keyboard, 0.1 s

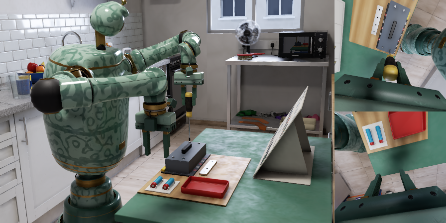R -43 391 1094, 0 100 1, 92 0 -38, 50. L 77 337 1517, -2 100 -5, -96 -1 27, 29. Base. Camera 568, -1 24 97, 100 3 0

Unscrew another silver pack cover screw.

L> a1 e12 x10
